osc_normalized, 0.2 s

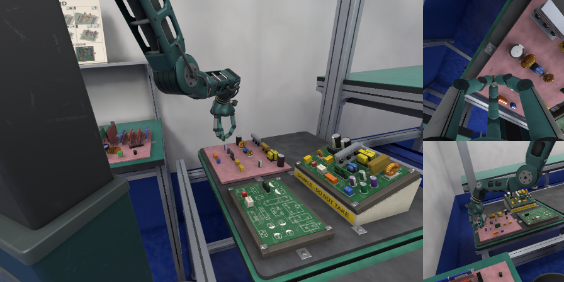R 522 -9 15, 0 0 -100, -71 -70 0, 8, tips 0 -11 151, 11 6 152, -11 6 152. Base. Camera -208 -304 334, 83 40 -40, 41 -91 -6

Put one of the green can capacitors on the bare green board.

[-0.178, -0.142, 0.068, -0.007, -0.001, -0.203, 1.00, 0.000, 0.000, 0.000, 0.000, 0.000, 0.000, 0.000, 0.000, 0.000, 0.000, 0.000, 0.000]
